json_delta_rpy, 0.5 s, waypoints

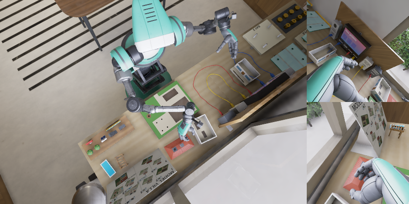R 715 -120 153, 57 24 -79, 7 -97 -24, 31, tips 15 24 124, 21 70 125, 4 70 125, -12 70 122, -28 72 109. L 446 313 336, 55 -72 -43, -67 -69 29, 96, tips 15 12 123, 21 -106 124, 4 -106 125, -13 -107 122, -28 -104 102. Base. Camera 640 -355 1261, -21 15 -97, 57 82 1

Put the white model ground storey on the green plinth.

{"right": {"position": {"x": -16.7, "y": 74.6, "z": -53.4}, "rotation": {"roll": -12.9, "pitch": -5.9, "yaw": -14.1}, "thumb": {"thumb_x": 0.2, "thumb_y": 0.0, "thumb_z": 0.7}, "index": {"index_x": 0.0, "index_y": 0.6, "index_z": 0.0}, "middle": {"middle_x": 0.0, "middle_y": 0.2, "middle_z": 0.1}, "ring": {"ring_x": 0.0, "ring_y": -0.6, "ring_z": 0.0}, "little": {"little_x": 0.1, "little_y": 0.4, "little_z": 0.0}}, "left": {"position": {"x": -0.2, "y": -0.1, "z": 0.3}}}
